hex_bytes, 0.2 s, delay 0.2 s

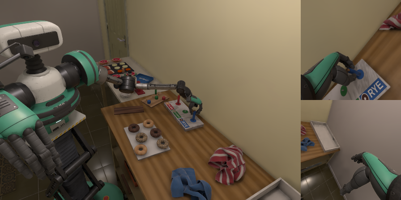R -232 304 268, 0 100 0, 85 0 -53, 96, tips 15 -12 123, 21 106 124, 4 106 125, -13 107 122, -28 104 102. L 290 749 987, 1 100 2, -99 1 -15, 16, tips 16 -31 124, 23 -61 125, 6 -62 125, -10 -41 58, -22 -41 52. Base. Camera 841, 0 55 83, 100 0 0

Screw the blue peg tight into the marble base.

8008008008008008000008008008008008008008008008008008008008008008007F78008017F980B380D048008008008007F07FF80080080080080081580180B829800800800
